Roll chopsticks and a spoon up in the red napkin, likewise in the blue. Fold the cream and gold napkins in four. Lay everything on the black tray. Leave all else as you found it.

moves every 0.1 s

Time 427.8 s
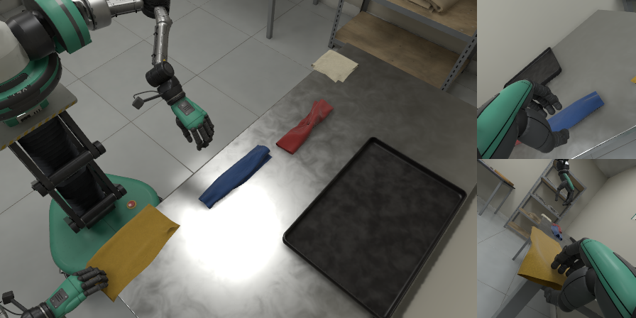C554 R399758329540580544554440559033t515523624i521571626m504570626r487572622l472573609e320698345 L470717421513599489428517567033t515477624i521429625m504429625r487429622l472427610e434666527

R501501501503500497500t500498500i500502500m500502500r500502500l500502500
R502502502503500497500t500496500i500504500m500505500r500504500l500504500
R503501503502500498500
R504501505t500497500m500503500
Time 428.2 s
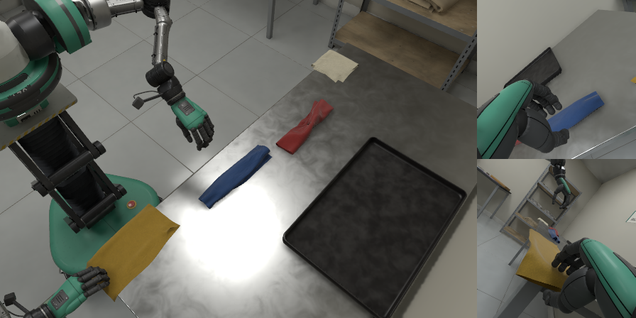C554 R400759330543577547552436557041t515519624i521575626m504575625r487576622l472578609e325698347 L470717421513599489428517567033t515477624i521429625m504429625r487429622l472427610e434666527

R504500506
R504500505
R504500504t500502500i500498500m500498500r500498500l500499500
R503499503t500505500i500497500m500499500r500497500l500498500
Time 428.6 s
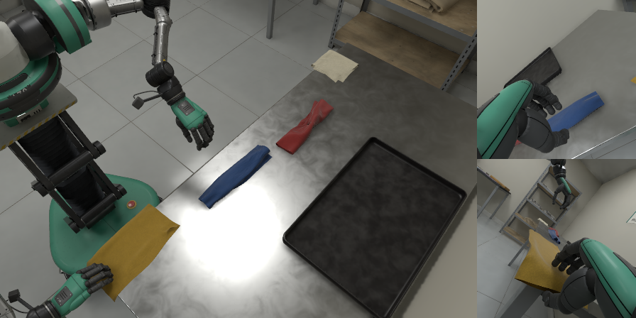C554 R402759332543577547552436557042t515518624i521575626m504575625r487576622l472578609e324699347 L470717421513599489428517567033t515477624i521429625m504429625r487429622l472427610e434666527

Rt500502500m500498500r500498500l500499500
R499498499t500502500i500497500r500495500l500494500
R498498498t501510498i500493498m500496499r500493500l500492500
R497497497t500504500i500495500m500496500r500496500l501497500
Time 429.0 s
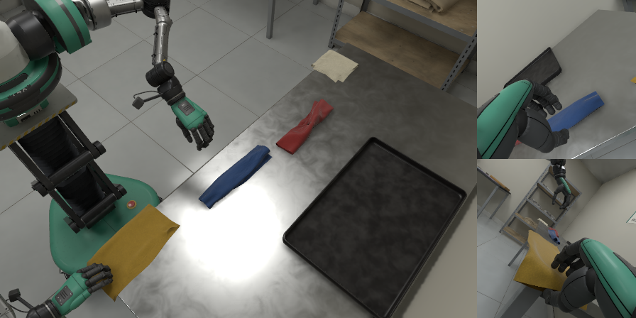C554 R402758332543577547552436557033t515523624i521570625m504573625r487570622l472572609e323699347 L470717421513599489428517567033t515477624i521429625m504429625r487429622l472427610e434666527

R498497497t500503500i500495500m500495500r500496500l501496500
R498498498t499501501m500496501r500497500
R498499498i500496500m500495500r500495500l500495500
R497501498t500503500i500497500m500495500l500496500
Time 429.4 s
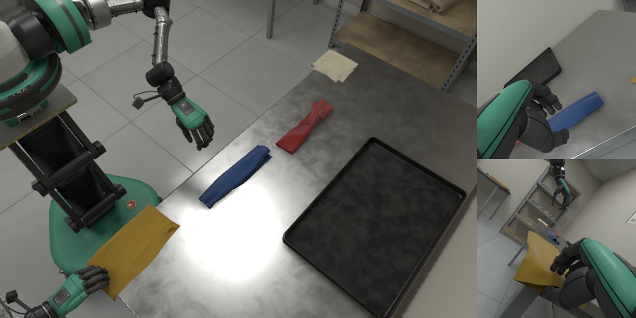C554 R401758331543577547552436556024t515527624i521565625m504567626r487565622l473568610e322699347 L470717421513599489428517567033t515477624i521429625m504429625r487429622l472427610e434666527

R498503498t500504499m500498499r500495500l500495500
R498502499t501515496i500493498m500496499r500495500l500495500
R498501499t502524492i499487496m500493498
R498500498t503523491i499485495m500493498
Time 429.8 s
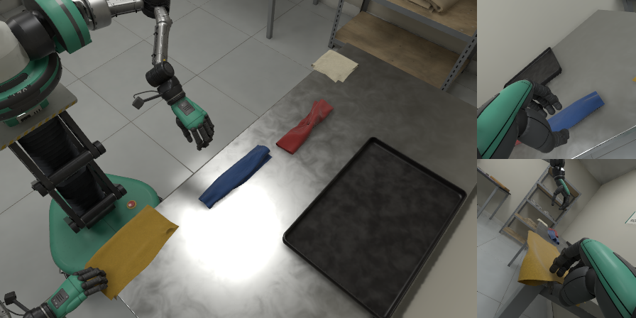C554 R401758330544577547552436556005t516542621i521561625m504562625r487560622l473562610e323698347 L470717421513599489428517567033t515477624i521429625m504429625r487429622l472427610e434666527

R498500498t502515494i499487496m500494498r500498500l500498500
R498500498i500487496m500494498r500498500l500497500
R498500498t502512495m500494498r500498500
R498499499t502513494i500486495m500493498r500497500l500497500
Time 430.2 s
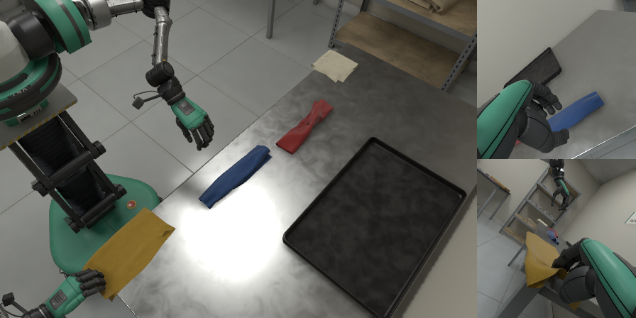C554 R400757329544577547552436557000t517546620i521559625m504560624r487557622l472559610e323698346 L470717421513599489428517567033t515477624i521429625m504429625r487429622l472427610e434666527

R498498499
Rt501514494i499486495m500494498r500498500l500498500
Rr500498500
Ri498485494m500494498l500499500
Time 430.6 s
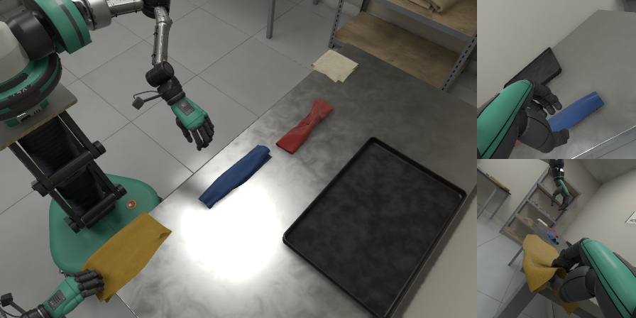C554 R399757329543577547552436556000t517546620i522559625m504558624r487555622l472557610e322698346 L470717421513599489428517567033t515477624i521429625m504429625r487429622l472427610e434666527

Rt501515493l500498500
Ri498484494m501494498r500499500
Ri499484494
Rr500499500
Rt502516493i500483494m500494498
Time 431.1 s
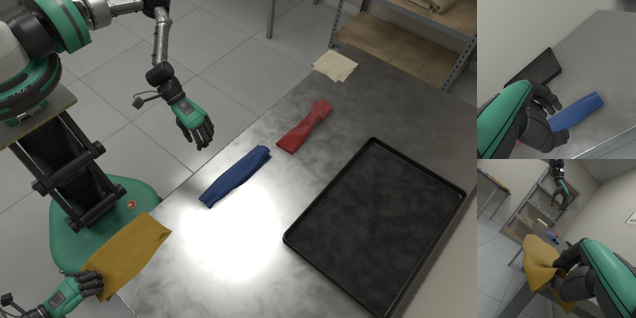C554 R399757329543577547552436557000t516546620i521559625m504557624r487553622l472555610e322698346 L470717421513599489428517567033t515477624i521429625m504429625r487429622l472427610e434666527

hold
Rm501493497r500499500l500499500
Rt501517492i498482493m501493497r500498500l500498500
hold
hold
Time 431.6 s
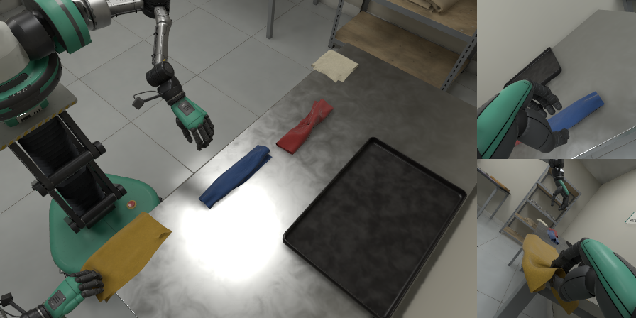C554 R399757329543577547552436557000t517546621i523558626m504555625r487551622l472553610e322698346 L470717421513599489428517567033t515477624i521429625m504429625r487429622l472427610e434666527

Rt501518491
R500497500
R500493500
R500489501499500501500e482499493
R500487501498500502500e480498492
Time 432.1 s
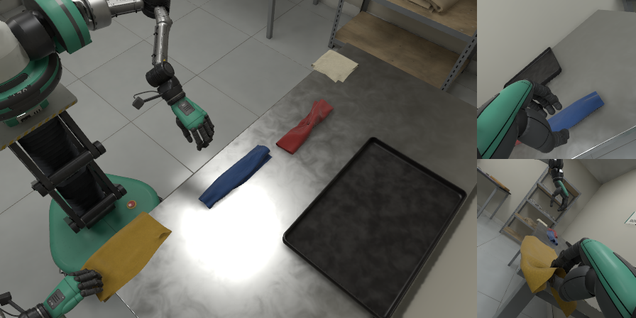C554 R400754329543577546552437557000t517546621i523558626m504555625r487551622l472553610e318698344 L470717421513599489428517567033t515477624i521429625m504429625r487429622l472427610e434666527

R500487502498500503500
R502486503497500502500 L500499500
R504485504497500503500
R505484504496500504500
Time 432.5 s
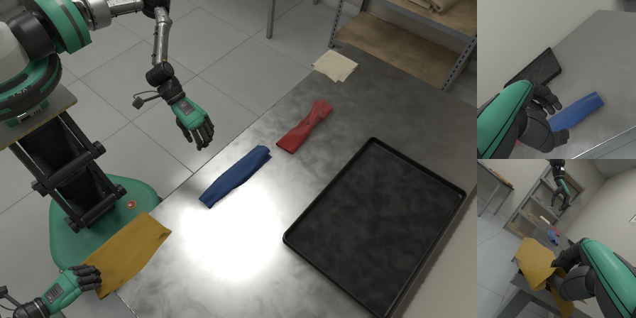C554 R400748330540581543555442560000t517546621i523558626m504555625r487551622l472553610e311697342 L470717421513599489428517567033t515477624i521429625m504429625r487429622l472427610e434666527

R507483505495499504500
R508482506495499504500
R506485505496499504500
R503493503
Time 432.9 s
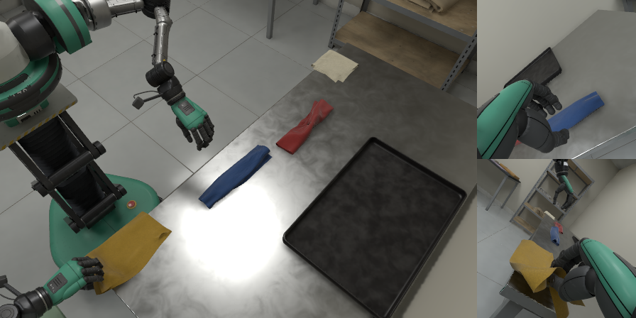C554 R403742332534586538558450564000t517546621i523558626m504555625r487551622l472553610e308694340 L470717421513599489428517567033t515477624i521429625m504429625r487429622l472427610e434666527

hold
hold
hold
hold
hold
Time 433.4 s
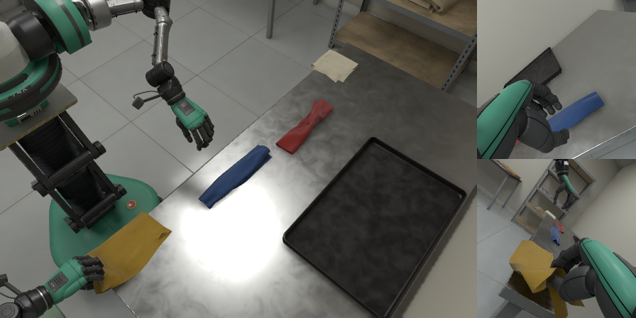C554 R403741332533587537558450564000t517546621i523558626m504555625r487551622l472553610e308694340 L470717421513599489428517567033t515477624i521429625m504429625r487429622l472427610e434666527

R503492506496499503500
R506485512493498506500
R508483515492498507500
R508486516492498507500
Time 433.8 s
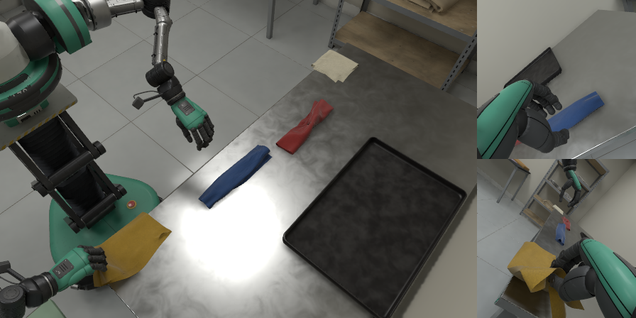C554 R406736337525592529560461570000t517546621i523558626m504555625r487551622l472553610e307691338 L470717421513599489428517567033t515477624i521429625m504429625r487429622l472427610e434666527

R509488516492498506500
R510490517492498506500e506489495
R511492518492498507500e509488495
R511493517492498507500
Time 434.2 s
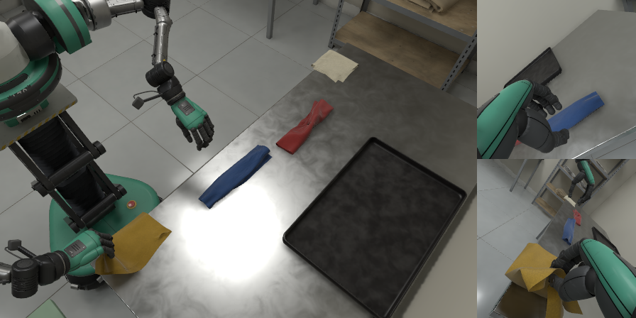C554 R410733343515597518561477576000t517546621i523558626m504555625r487551622l472553610e310687336 L470717421513599489428517567033t515477624i521429625m504429625r487429622l472427610e434666527

R511495517492499507500
R510496517492499506500
R510498517492498506500
R510501516492498506500
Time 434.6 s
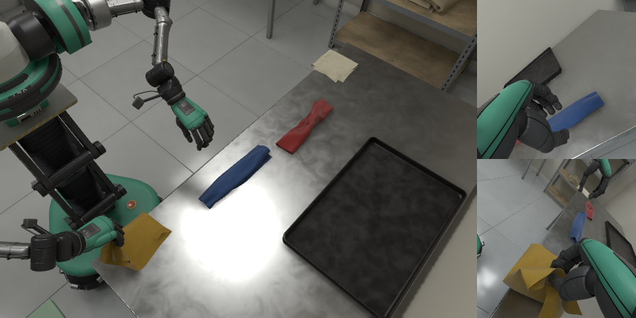C554 R414732350505600506560492579000t517546621i523558626m504555625r487551622l472553610e316684335 L470717421513599489428517567033t515477624i521429625m504429625r487429622l472427610e434666527

R511504516491499506500
R511507516491499506500
R510508516492498506500
R510510516493498506500
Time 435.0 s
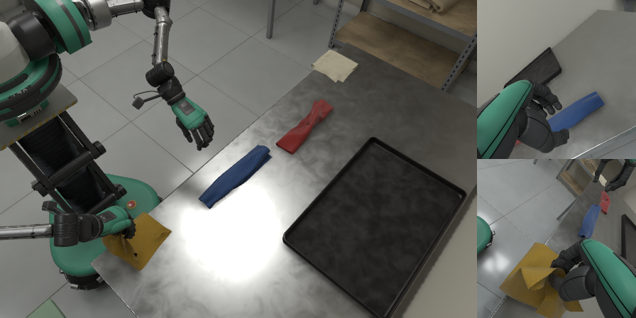C554 R418735356496600494558508581000t517546621i523558626m504555625r487551622l472553610e324682337 L470717421513599489428517567033t515477624i521429625m504429625r487429622l472427610e434666527

R511512516492499506500
R512515516492499505500
R512517516492499505500
R510517514493499505500
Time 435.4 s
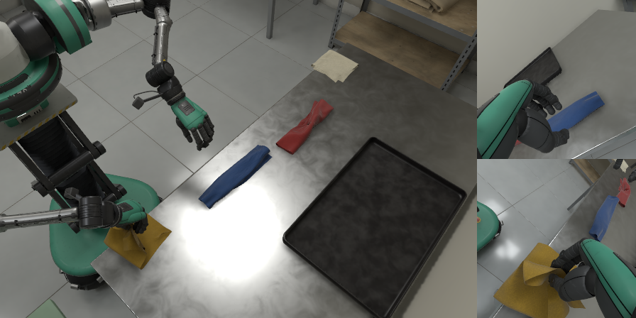C554 R423742363487598482556522580000t517546621i523558626m504555625r487551622l472553610e334682341 L470717421513599489428517567033t515477624i521429625m504429625r487429622l472427610e434666527

R507515510494499504500
R505513507495500503500e512498507
R504511506496500502500
R504509505497500502500
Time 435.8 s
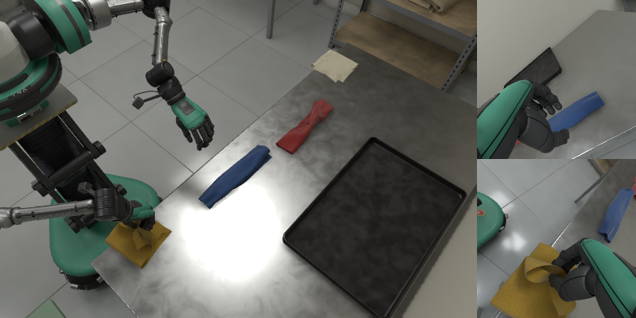C554 R425747366483595475554530578000t517546621i523558626m504555625r487551622l472553610e340682345 L470717421513599489428517567033t515477624i521429625m504429625r487429622l472427610e434666527

R502508504498500502500
R502507502498500501500
hold
R500501501
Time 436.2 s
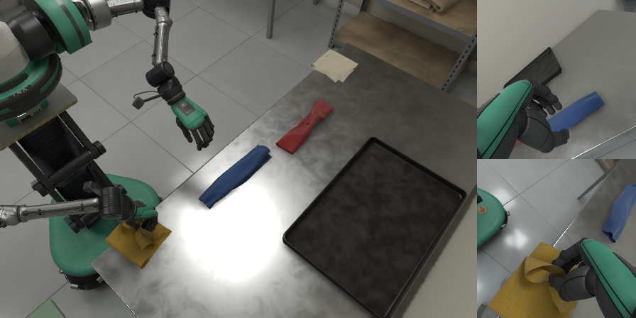C554 R426749366481595473554533578000t517546621i523558626m504555625r487551622l472553610e343683347 L470717421513599489428517567033t515477624i521429625m504429625r487429622l472427610e434666527

hold
hold
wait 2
R500500501502500499500
R501501502503500498500t500511495i497486495m500496498r500502500l500502500
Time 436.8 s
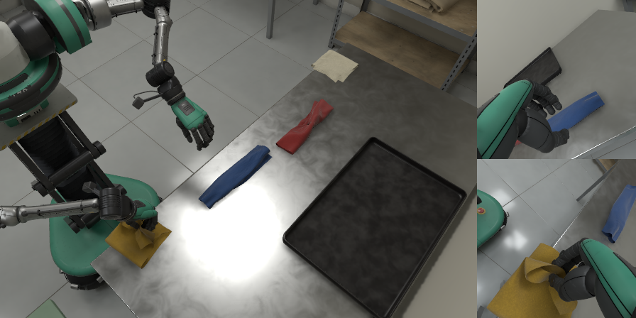C554 R426750367482595475554531578000t517546621i523558626m504555625r487551622l472553610e342683347 L470717421513599489428517567033t515477624i521429625m504429625r487429622l472427610e434666527

R501501503504500497500t499498501i498495498m500501500r500506500l500505500
R502501503505500496500t498490503i499500499m500504501r500508500l501506500
R503501503506500495500t498483504i500505499m500508501r500508500l500511500
R503502504507500495500t499488503i500503500m500504501r500504500l500505500
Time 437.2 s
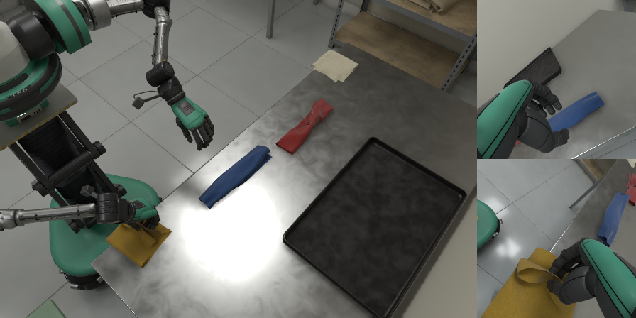C554 R427751369488598483556521580012t515534624i521560625m504561625r487559622l472562610e340685347 L470717421513599489428517567033t515477624i521429625m504429625r487429622l472427610e434666527

R503502504507500495500t500491501i500506500m500506500r500507500l500507500
R504501504508500495500t500499500i500501500m500501500r500503500l500502500
R504501505507500495500t500495499i500506500m500506499r500507500l500507500
R505500505506500495500t500499500i500502500m500501500r500502500l500502500
